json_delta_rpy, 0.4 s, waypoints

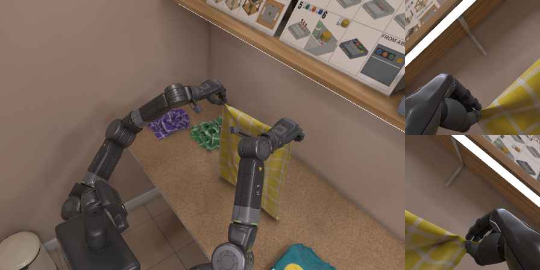R 700 -167 510, 60 6 -80, 79 8 61, 0, tips 17 44 122, 22 59 125, 4 58 125, -12 54 122, -28 56 109. L 700 158 479, 60 -5 -80, -79 7 -61, 0, tips 15 -36 124, 22 -48 125, 4 -46 125, -13 -47 122, -27 -49 109. Base. Camera -4 -640 1239, 45 60 -66, 79 -61 -2

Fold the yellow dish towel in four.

{"right": {"position": {"x": 34.0, "y": 1.5, "z": 46.0}, "rotation": {"roll": 0.4, "pitch": -4.8, "yaw": 0.1}, "thumb": {"thumb_x": 0.0, "thumb_y": 9.7, "thumb_z": -4.0}, "index": {"index_x": -0.8, "index_y": -9.0, "index_z": -3.2}, "middle": {"middle_x": -0.2, "middle_y": -3.1, "middle_z": -1.7}, "ring": {"ring_x": 0.0, "ring_y": 1.7, "ring_z": -0.1}, "little": {"little_x": 0.1, "little_y": 0.0, "little_z": 0.0}}, "left": {"position": {"x": 32.8, "y": -0.1, "z": 46.0}, "rotation": {"roll": -0.2, "pitch": -4.4, "yaw": 0.0}, "thumb": {"thumb_x": 1.4, "thumb_y": -18.4, "thumb_z": -6.7}, "index": {"index_x": -2.2, "index_y": 9.0, "index_z": -3.7}, "middle": {"middle_x": 1.1, "middle_y": 3.8, "middle_z": -1.9}, "ring": {"ring_x": 0.0, "ring_y": -0.5, "ring_z": -0.1}}, "base": {"forward": 0.6, "left": 0.1, "turn_left": 0.0}}
